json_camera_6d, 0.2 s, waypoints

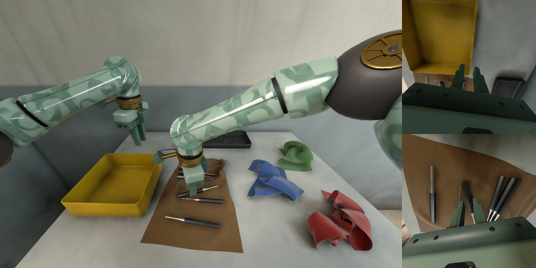R -29 173 429, 0 85 53, -28 -51 82, 20. L -213 20 471, -1 85 52, 17 -51 84, 21. Base. Head 0 32. Camera 1243, 0 -85 -52
{"right": {"position": [-0.029, 0.173, 0.429], "rotation": [-0.960, 0.149, -0.238, -0.281, -0.505, 0.816], "gripper": 0.020}, "left": {"position": [-0.213, 0.020, 0.471], "rotation": [-0.986, -0.094, 0.141, 0.169, -0.511, 0.843], "gripper": 0.021}, "base": [0.000, 0.000, 0.000], "head": [0.000, 0.551]}

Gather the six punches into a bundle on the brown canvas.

{"right": {"position": [-0.029, 0.181, 0.434], "rotation": [-0.960, 0.156, -0.234, -0.281, -0.499, 0.820], "gripper": 0.020}, "left": {"position": [-0.212, 0.019, 0.470], "rotation": [-0.986, -0.094, 0.141, 0.169, -0.511, 0.843], "gripper": 0.021}, "base": [0.000, 0.000, 0.000], "head": [-0.002, 0.551]}
